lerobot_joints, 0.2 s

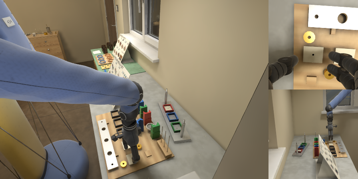R joints 86 71 -122 103 -56 -9 30, 580 -577 813, -1 0 -100, 1 100 0, 64, tips 0 -44 177, 15 43 178, -15 43 178. Torso joints 850. Base. Camera 462 -1011 1471, 27 79 -54, 94 -34 -4
{"j1.pos": 85.9, "j2.pos": 70.7, "j3.pos": -121.8, "j4.pos": 102.7, "j5.pos": -56.0, "j6.pos": -8.9, "j7.pos": 30.0, "grip.pos": 42, "thumb_x.pos": 0.0, "thumb_y.pos": -44.3, "thumb_z.pos": 176.7, "index_x.pos": 15.2, "index_y.pos": 42.7, "index_z.pos": 178.1, "middle_x.pos": -15.2, "middle_y.pos": 42.6, "middle_z.pos": 178.0, "t1.pos": 850.1, "forward.pos": 0.0, "left.pos": 0.0, "turn_left.pos": 0.0}

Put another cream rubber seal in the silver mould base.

{"j1.pos": 85.7, "j2.pos": 70.9, "j3.pos": -121.8, "j4.pos": 102.7, "j5.pos": -55.5, "j6.pos": -9.3, "j7.pos": 29.7, "grip.pos": 42, "thumb_x.pos": 0.0, "thumb_y.pos": -44.1, "thumb_z.pos": 176.8, "index_x.pos": 15.2, "index_y.pos": 43.0, "index_z.pos": 178.1, "middle_x.pos": -15.2, "middle_y.pos": 42.9, "middle_z.pos": 178.1, "t1.pos": 850.1, "forward.pos": 0.0, "left.pos": 0.0, "turn_left.pos": 0.0}
